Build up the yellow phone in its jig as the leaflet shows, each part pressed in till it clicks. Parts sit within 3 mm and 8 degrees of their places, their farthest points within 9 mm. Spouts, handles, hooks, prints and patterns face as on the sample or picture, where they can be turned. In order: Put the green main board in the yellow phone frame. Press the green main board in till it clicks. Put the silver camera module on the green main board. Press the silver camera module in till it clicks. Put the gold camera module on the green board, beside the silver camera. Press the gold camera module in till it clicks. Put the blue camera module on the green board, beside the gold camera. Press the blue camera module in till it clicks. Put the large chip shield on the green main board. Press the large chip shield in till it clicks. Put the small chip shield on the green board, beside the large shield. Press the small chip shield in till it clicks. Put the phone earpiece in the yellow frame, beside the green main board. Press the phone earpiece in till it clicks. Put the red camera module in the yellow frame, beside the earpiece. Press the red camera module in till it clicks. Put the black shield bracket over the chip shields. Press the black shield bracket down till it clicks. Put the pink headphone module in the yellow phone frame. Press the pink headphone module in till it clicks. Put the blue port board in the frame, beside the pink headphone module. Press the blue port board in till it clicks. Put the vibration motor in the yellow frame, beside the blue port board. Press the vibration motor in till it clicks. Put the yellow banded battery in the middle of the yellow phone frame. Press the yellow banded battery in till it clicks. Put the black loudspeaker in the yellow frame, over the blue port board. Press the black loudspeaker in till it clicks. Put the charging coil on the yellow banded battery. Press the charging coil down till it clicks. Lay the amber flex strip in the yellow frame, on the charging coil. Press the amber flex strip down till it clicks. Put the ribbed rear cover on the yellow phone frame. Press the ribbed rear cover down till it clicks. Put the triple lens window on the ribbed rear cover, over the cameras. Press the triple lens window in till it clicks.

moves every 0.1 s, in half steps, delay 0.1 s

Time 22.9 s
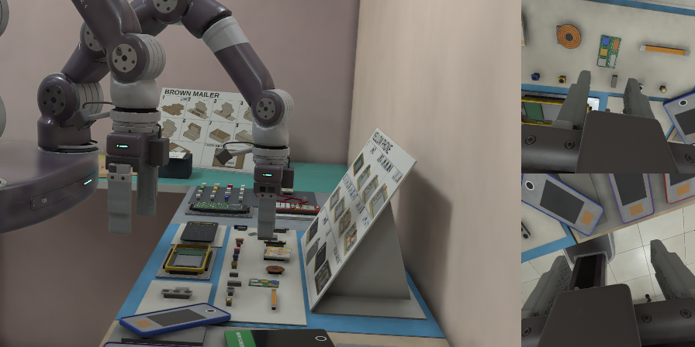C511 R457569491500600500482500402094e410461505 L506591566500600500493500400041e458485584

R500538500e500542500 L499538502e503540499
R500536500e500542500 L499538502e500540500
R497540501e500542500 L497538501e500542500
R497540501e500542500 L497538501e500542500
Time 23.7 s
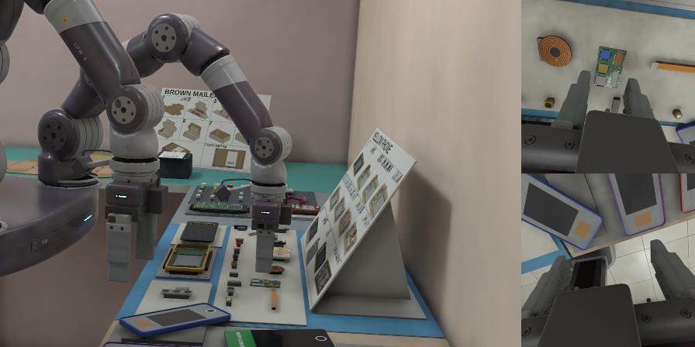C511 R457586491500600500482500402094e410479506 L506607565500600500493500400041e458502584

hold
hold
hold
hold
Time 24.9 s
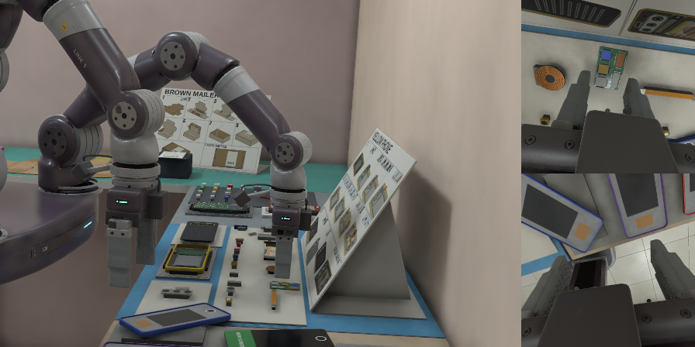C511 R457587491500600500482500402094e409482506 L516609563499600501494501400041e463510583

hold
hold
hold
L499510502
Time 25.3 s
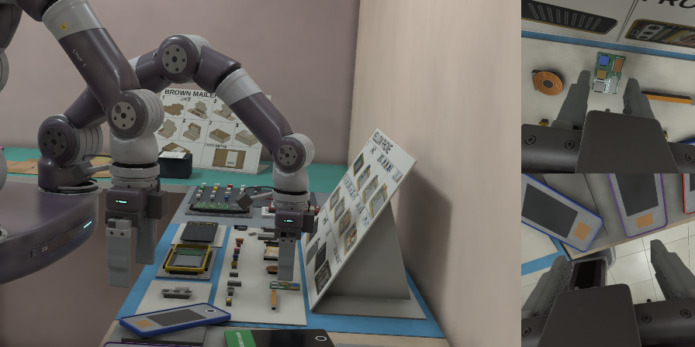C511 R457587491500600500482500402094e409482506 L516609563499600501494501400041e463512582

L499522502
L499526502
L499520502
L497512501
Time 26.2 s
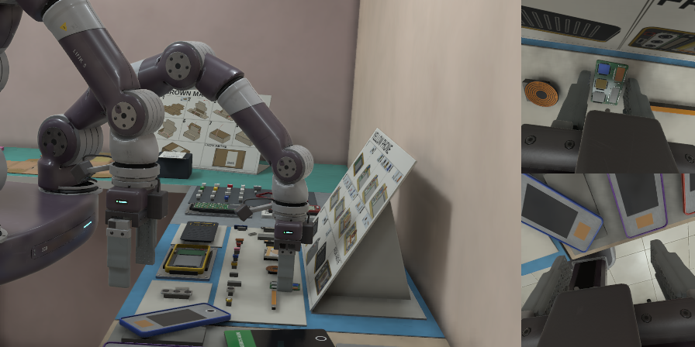C511 R457587491500600500482500402094e409482506 L516615563500600501494501400041e465515582

hold
L499500502
hold
hold
L499492502
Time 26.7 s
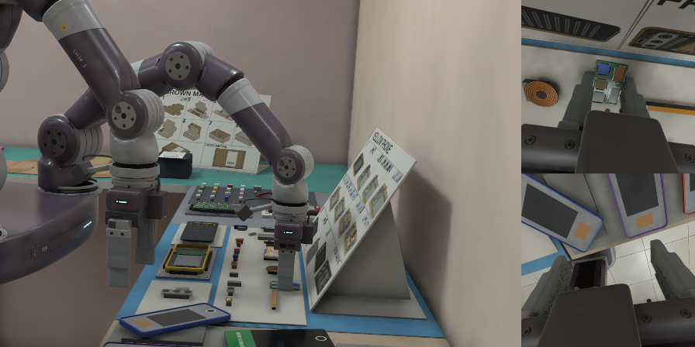C511 R457587491500600500482500402094e409482506 L516615563500600501494501400033e465515582

L497484501
L498476499
L497472501
L488472508
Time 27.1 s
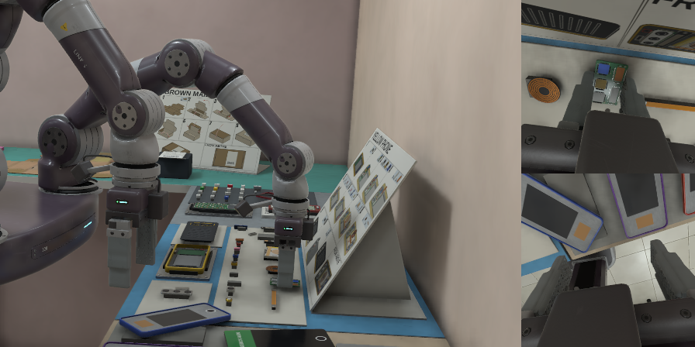C511 R457587491500600500482500402094e409482506 L516612563500600501494501400033e464513582

L477474519500498500500
L461476534
L445478547
L433480555500498500500
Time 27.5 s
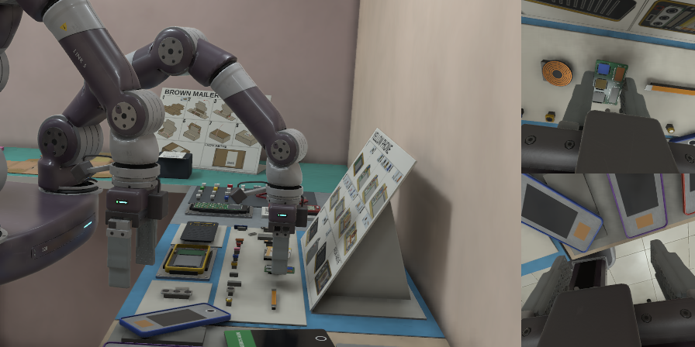C511 R457587491500600500482500402094e409482506 L512607567500600501495501400033e460507585

L428484562
L425488565
L422492566501498503500
L422496566501496503500
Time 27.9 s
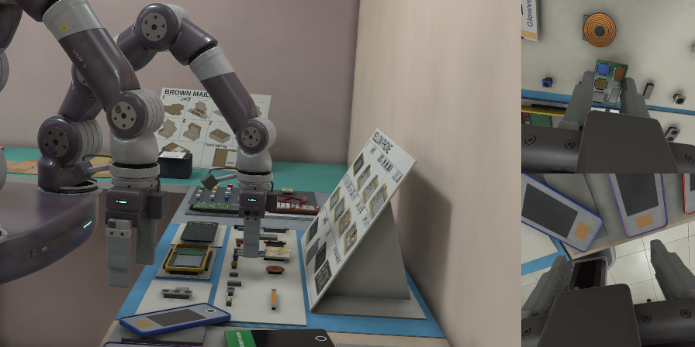C511 R457587491500600500482500402094e409482506 L498604579501600500496500400033e451497592

L422500566
L422504566500498500500
L423510564
L429514558502498501500
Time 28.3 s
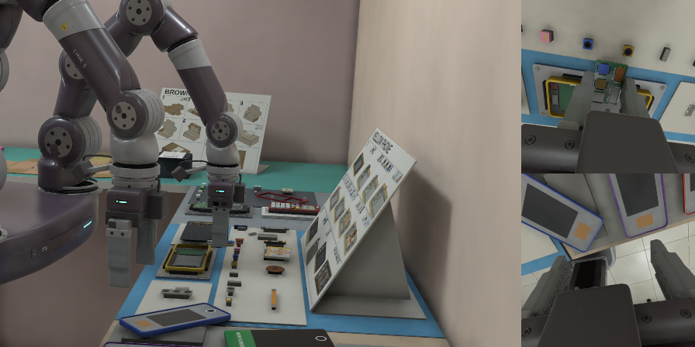C511 R457587491500600500482500402094e409482506 L482604593500600500498500400033e441490599

L442516548
L458518535
L474518522
L487512510
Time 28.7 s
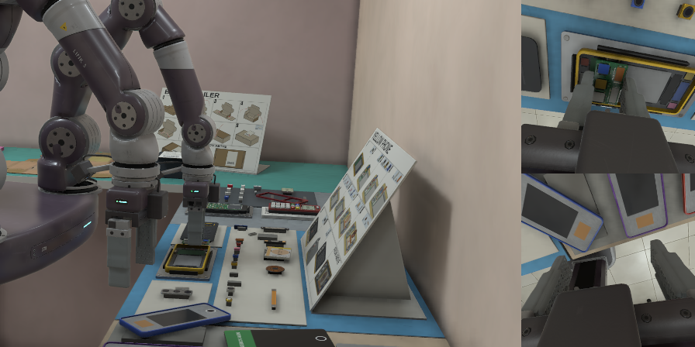C511 R457587491500600500482500402094e409482506 L469607603500600500499500400033e437489604

L494504504
hold
hold
L498508499
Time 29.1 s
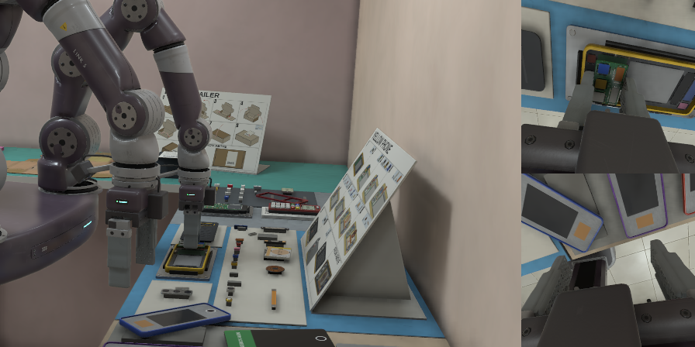C511 R457587491500600500482500402094e409482506 L468609604500600500499500400033e437489605

L498516499
L498516499
L498512499
hold
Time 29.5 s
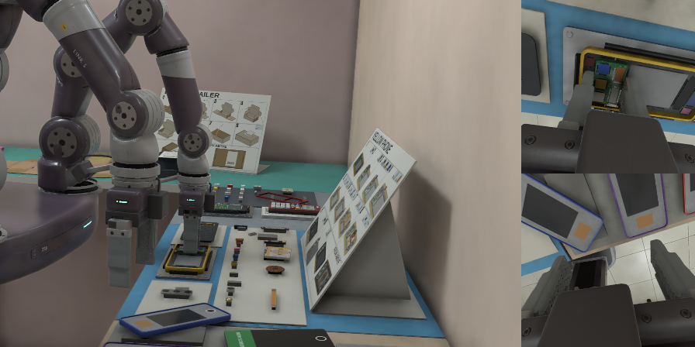C511 R457587491500600500482500402094e409482506 L468612604500600500499500400033e440491604

L497502501500498500504
hold
L500500500500500500500
L500498500
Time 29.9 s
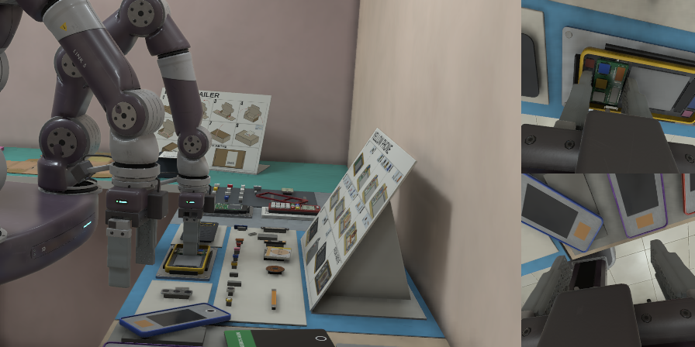C511 R457587491500600500482500402094e409482506 L468613604500600500500500400037e441491604

hold
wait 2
L497490501
L497482501
L498484499
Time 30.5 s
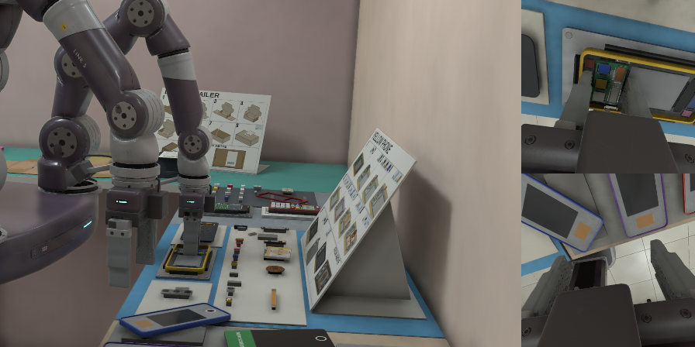C511 R457587491500600500482500402094e409482506 L468612604500600501499501400037e440491604

L498492499500500500475
hold
L498500499
L498506499
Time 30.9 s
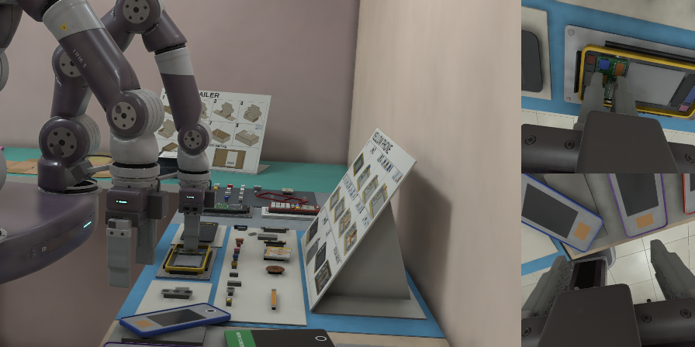C511 R457587491500600500482500402094e409482506 L468610604500600501499501400012e438490604

L497510501
L499512502
L500510500
L498508499
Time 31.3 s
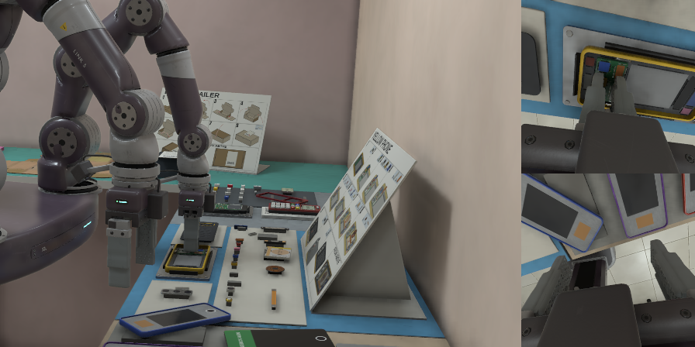C511 R457587491500600500482500402094e409482506 L468612604500600501499501400012e440491604

L497512501
L497516501
L497518501
hold
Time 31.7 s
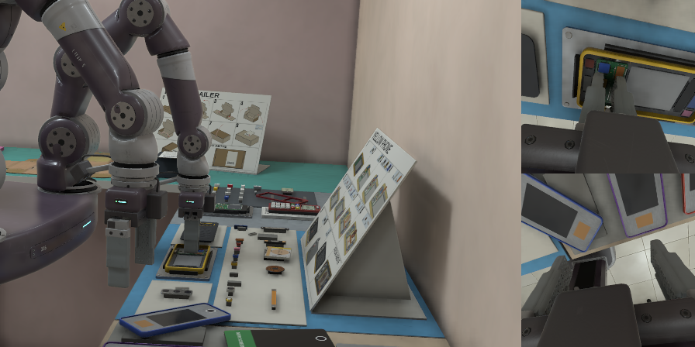C511 R457587491501600500482500402094e409482506 L468613604500600501499501400012e441491604

hold
L497510501
L497502501
L497490501
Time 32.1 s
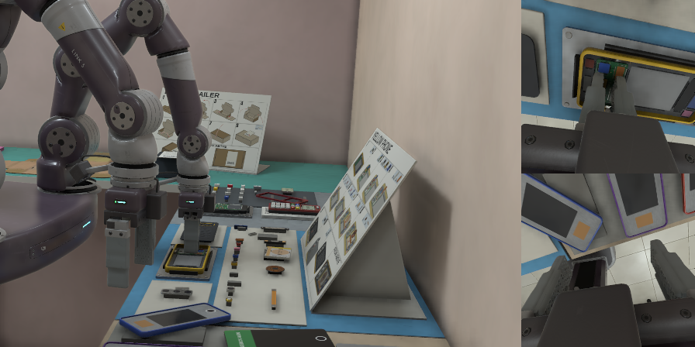C511 R457587491500600500482500402094e409482506 L468613604500600501499501400012e441491604

L498478499500500500518
L503472488
L509474473
L518478455
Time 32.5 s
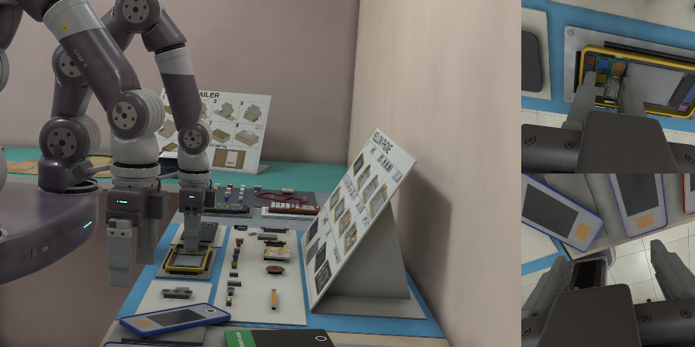C511 R457587491500600500482500402094e409482506 L468609603500600501499501400030e438489604

L526480439
L532482426
L535484417
L537488413497498501500
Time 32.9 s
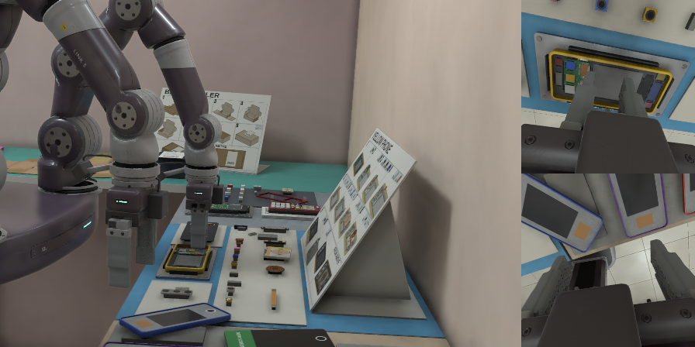C511 R457587491500600500482500402094e409482506 L474605591500600501499501400030e437489598

L538492412
L538496412
L538502412
L537506413
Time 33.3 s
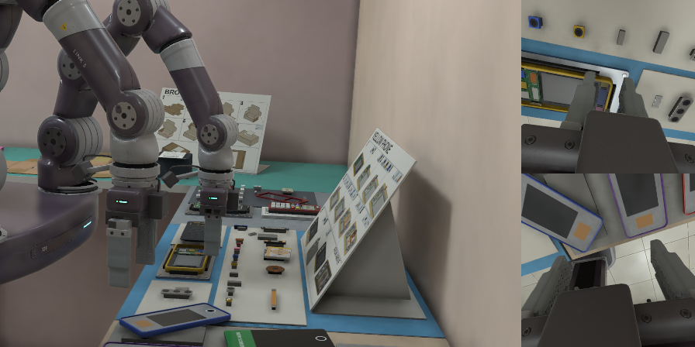C511 R457587491500600500482500402094e409482506 L482603573499600501500501400030e442492589

L536510415
L533512423
L528516436
L520518454
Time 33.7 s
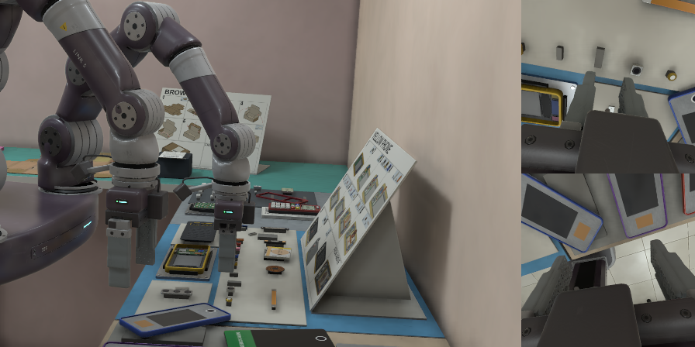C511 R457587491500600500482500402094e409482506 L490605555499600501500501400030e448499579

L511520472
L505512487
hold
hold
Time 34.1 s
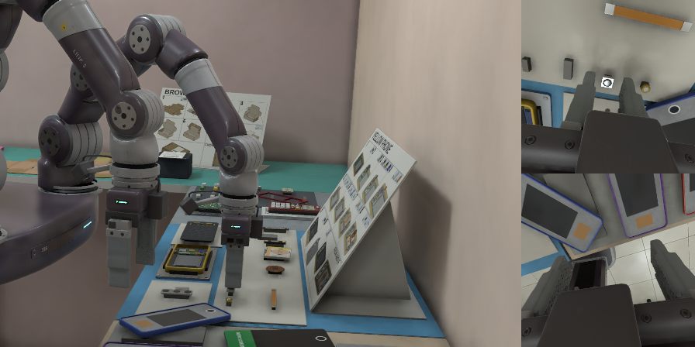C511 R457587491500600500482500402094e409482506 L493609548499600501500501400030e451504575

hold
L499508502500500500491
L499514504500502500500
L499514504
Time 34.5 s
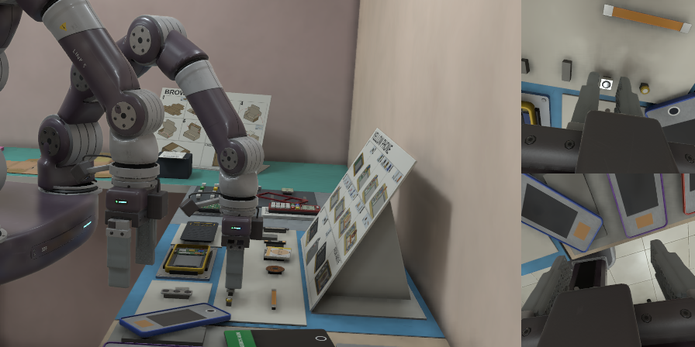C511 R457587491500600500482500402094e409482506 L493610548499600501500501400021e451504574

L497512501
hold
hold
L499498502
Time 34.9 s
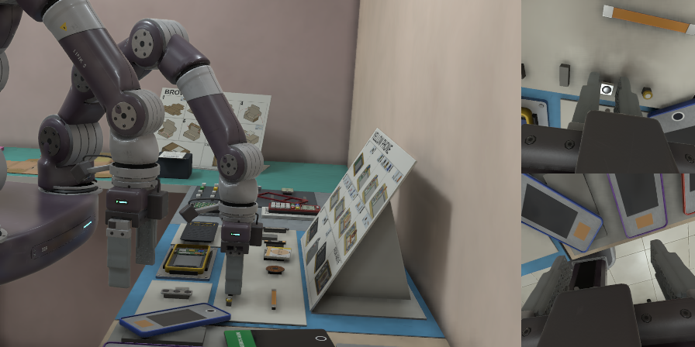C511 R457587491500600500482500402094e409482506 L493612548499600501499501400021e452505574

L499498502498500499490
hold
hold
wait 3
L497494501
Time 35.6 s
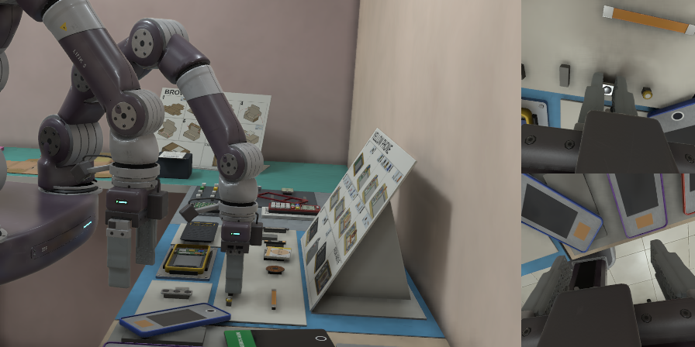C511 R457587491500600500482500402094e409482506 L493612548500600500499500400014e452505574

L497490501
L499486502
L499482504
L493478512
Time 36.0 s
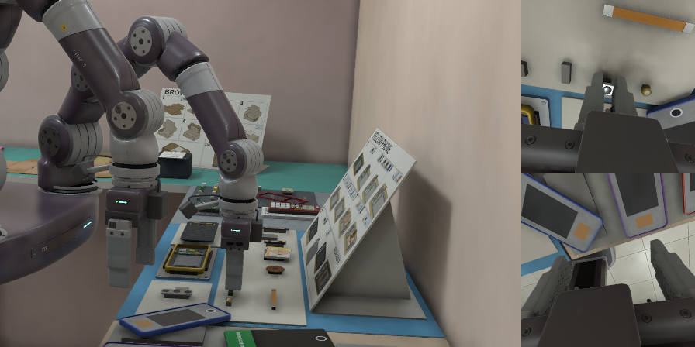C511 R457587491500600500482500402094e409482506 L493610548499600500499500400014e451504574

L485476526
L477478547
L468478563
L460482579
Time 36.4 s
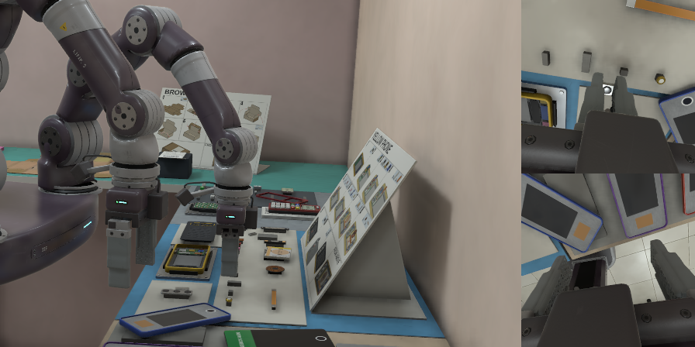C511 R457587491500600500482500402094e409482506 L490606555500600500499500400014e448500579

L456484588
L454488594502500501500
L454492594
L452496593
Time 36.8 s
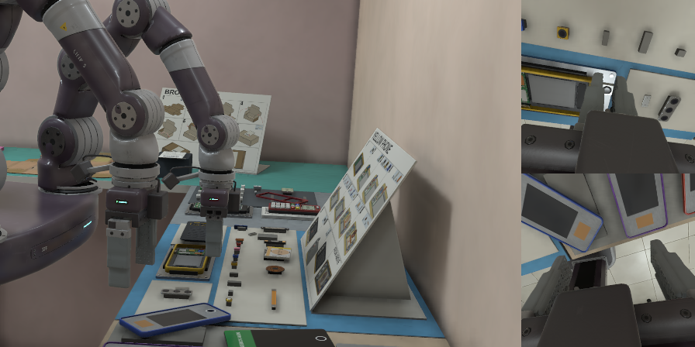C511 R457587491500600500482500402094e409482506 L481603573500600499499499400014e441492589

L453500591
L453506591
L455510590
L459514581
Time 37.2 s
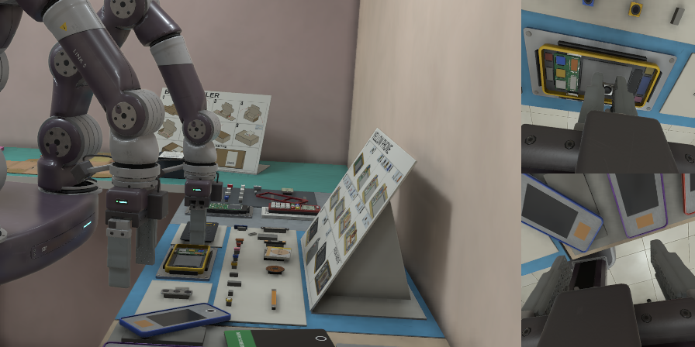C511 R457587491500600500482500402094e409482506 L471604592500600499499499400014e435488598

L464516568
L474518550e508502518
L483520532e514506512
L491514516503500499500e511506504
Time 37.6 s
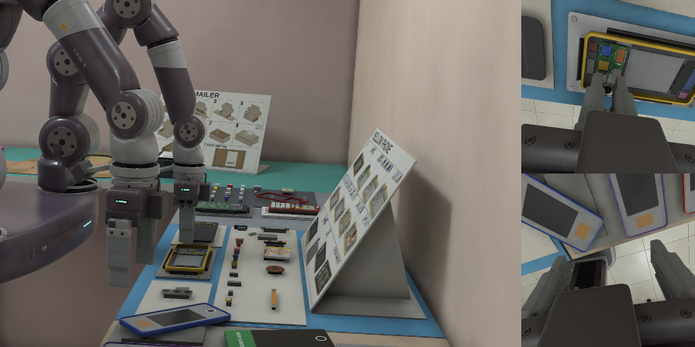C511 R457587491500600500482500402094e409481506 L465607605500600499499499400014e434487605

R498500499 Le503502499
hold
hold
L500506500
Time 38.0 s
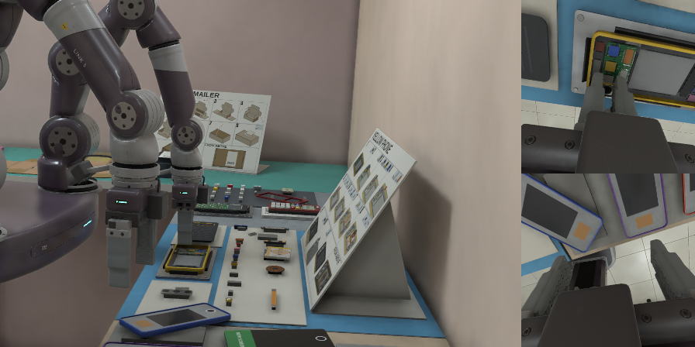C511 R457587491500600500482500402094e409481506 L464609606500600500499500400014e435488606

L500514500500498500500
L497516501
L497512501
L500506500500500500500
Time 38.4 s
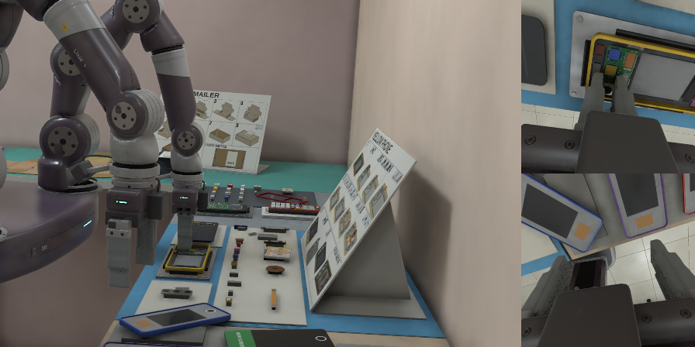C511 R457587491500600500482500402094e409481506 L464612606500600500500500400014e437490606

L498500499500500500504
hold
hold
hold
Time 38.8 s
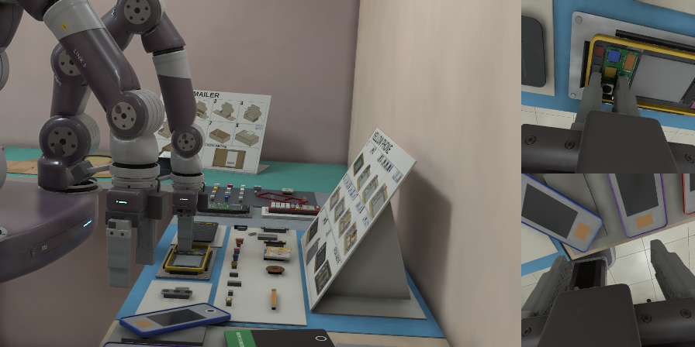C511 R457587491500600500482500402094e409481506 L464612606500600500500500400018e438490605

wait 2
L497494501
L497490501
L497490501
L497492501500500500489
L496496500
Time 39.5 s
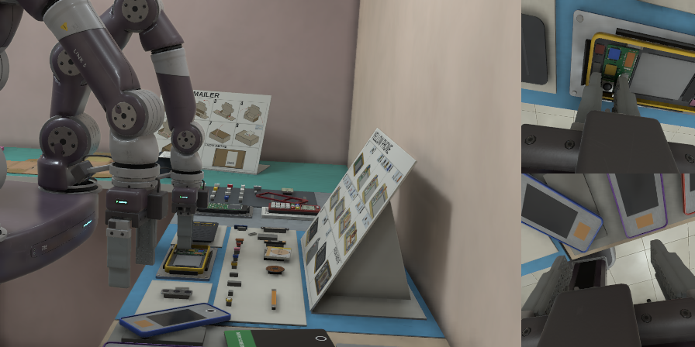C511 R457587491500600500482500402094e409481506 L464611606500600500500500400018e437489606

L496500500500502500500
L496502500
L498504499
L498506499
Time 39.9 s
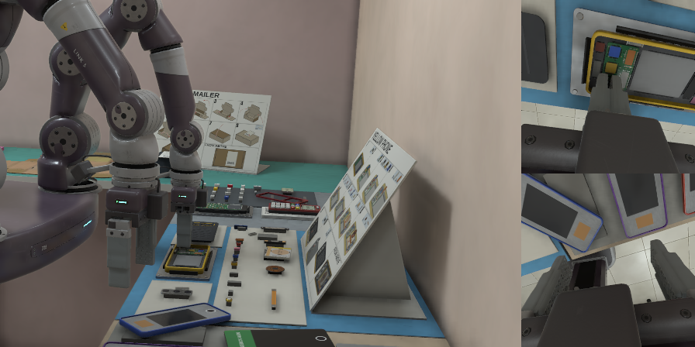C511 R457587491500600500482500402094e409481506 L463611606500600500499500400003e437489606

L498508499
L497508501
L497508501
L497510501
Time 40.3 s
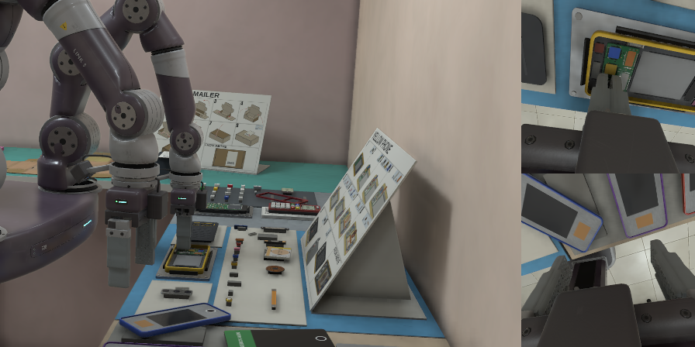C511 R457587491500600500482500402094e410481506 L463612606500600500499500400003e438490606

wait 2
L497504501
L497500501
L497492501
L500484500500500500527
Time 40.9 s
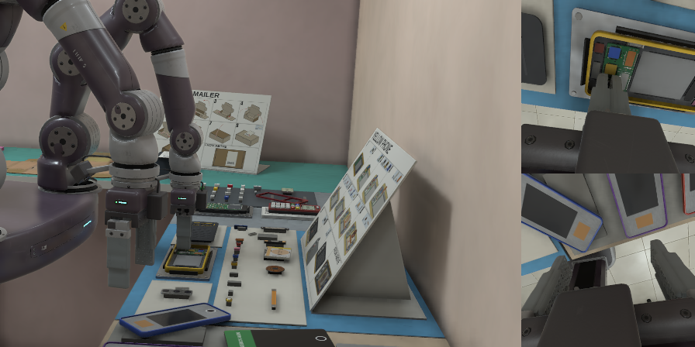C511 R457587491500600500482500402094e410481506 L463612606500600500499500400003e438490606

L507478494
L517476485
L533478477
L547482469
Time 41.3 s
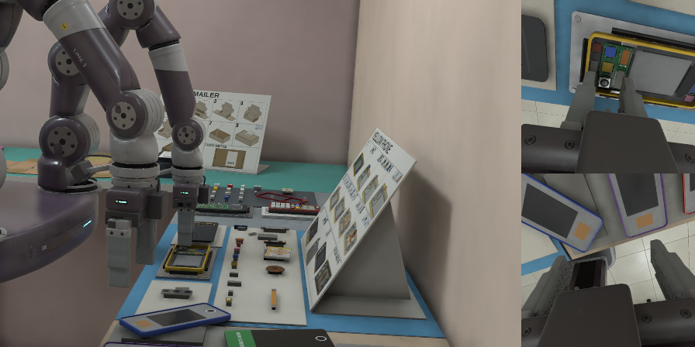C511 R457587491500600500482500402094e409481506 L465608605500600500499500400030e435488605

L557486460
L564490454
L566496453
L566502453
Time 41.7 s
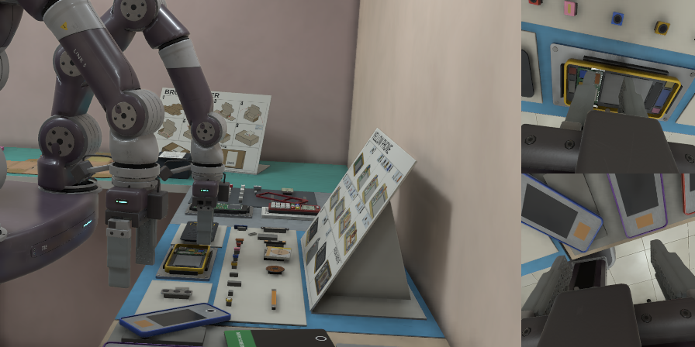C511 R457587491500600500482500402094e409481506 L477605597499600501499501400030e439489601

L558508458
L548512465
L533516477
L521518485
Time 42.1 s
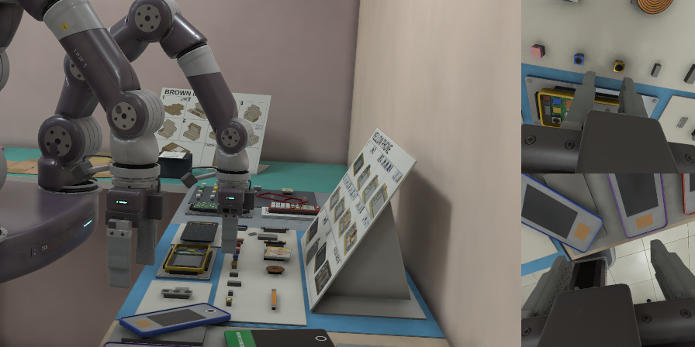C511 R457587491500600500482500402094e409481506 L489607588499600501499501400030e448494596

hold
L501502498
hold
hold
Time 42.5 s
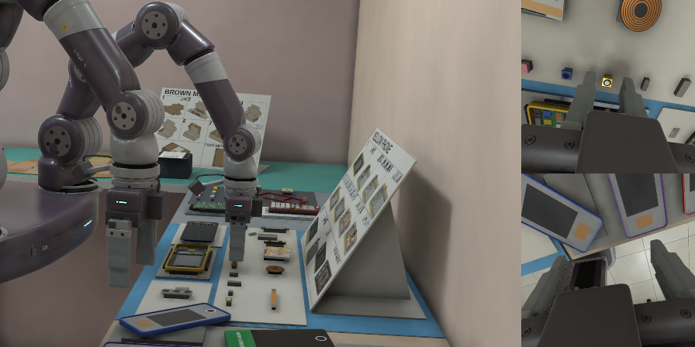C511 R457587491500600500482500402094e409481506 L492609586500600501499501400030e451497595

L499506502500500500489
L499514502
L499516502
L497512501
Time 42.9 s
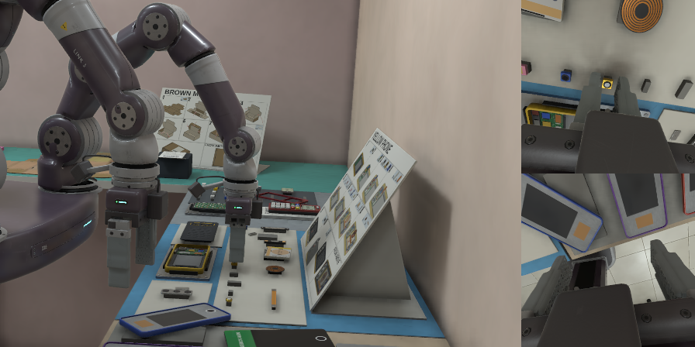C511 R457587491500600500482500402094e409481506 L493611586500600501499501400019e452498594

hold
hold
hold
L500498500500498500491
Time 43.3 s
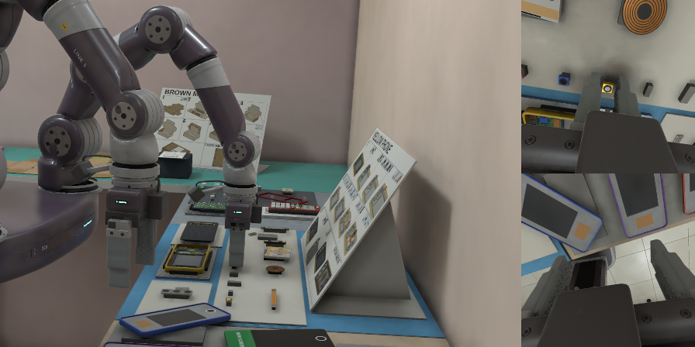C511 R457587491500600500482500402094e409481506 L492612586500600501499501400019e452499594

hold
hold
L497500501498500499497
hold
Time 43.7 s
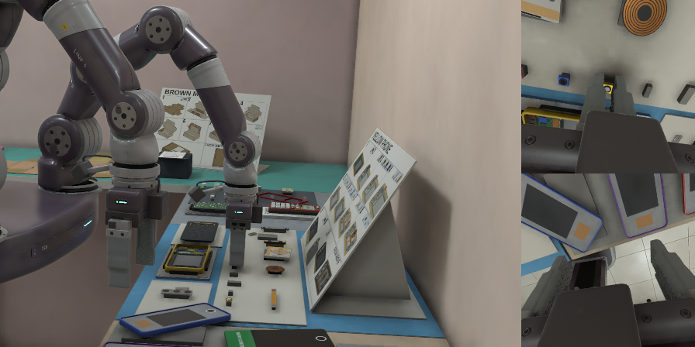C511 R457587491500600500482500402094e409481506 L493612586499600500500500400012e453499594

L497500501500500500500
hold
hold
L497494501
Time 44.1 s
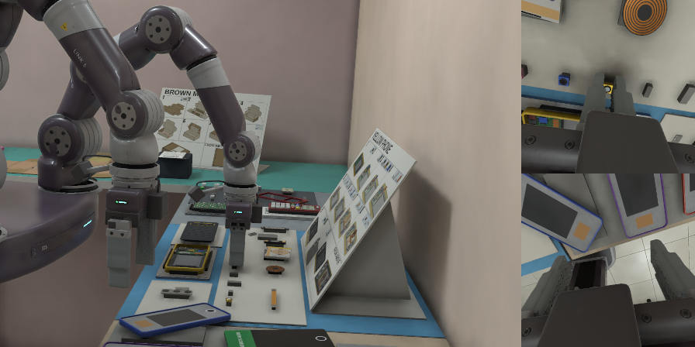C511 R457587491500600500482500402094e409481506 L493612586500600500500500400011e453499594

L497490501
L500484500
L497482501
L488480508
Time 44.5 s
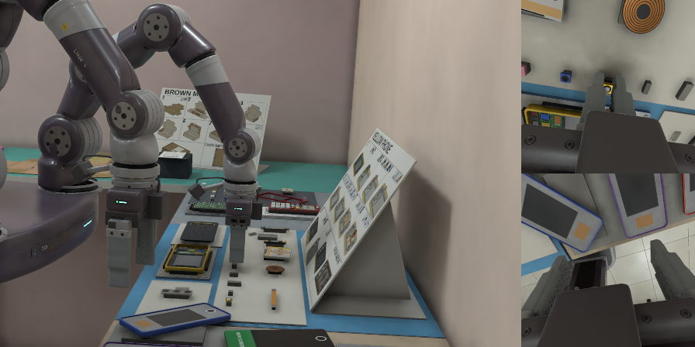C511 R457587491500600500482500402094e409481506 L493610586500600500500500400011e452498595

L477478519
L461478532
L448482544500502500500
L435488554
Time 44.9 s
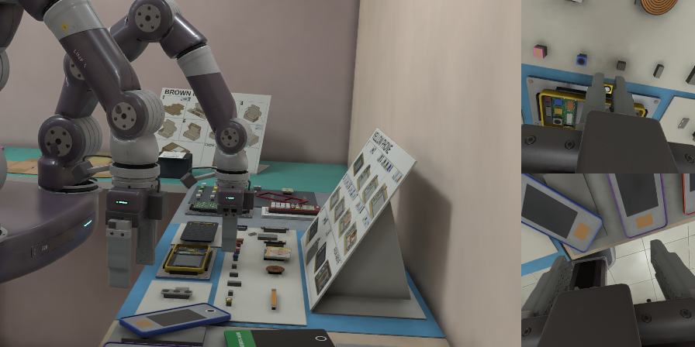C511 R457587491500600500482500402094e409481506 L487606591500600500500500400011e447494597

L431494559
L435502556
L445510547
L459516533
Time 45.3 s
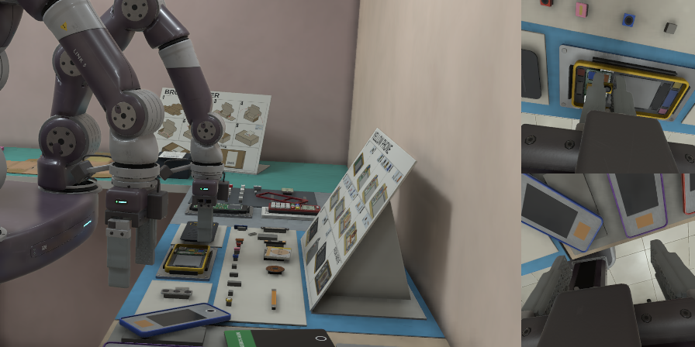C511 R457587491500600500482500402094e410481506 L473606602500600499499499400011e438489603

L472518521
hold
L497502503
L497500501
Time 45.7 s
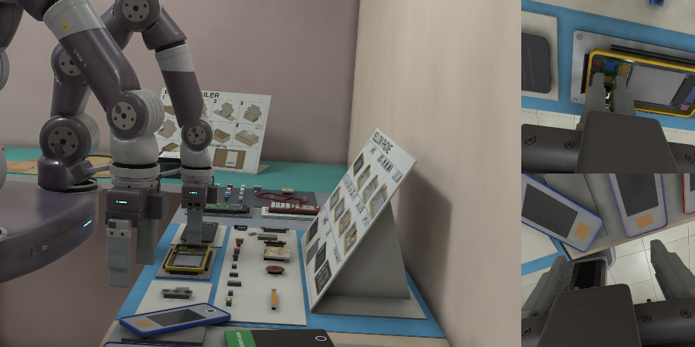C511 R457587491500600500482500402094e409481506 L469609606500600500499500400011e437489606

hold
hold
L497506501
L497514501
L498516499
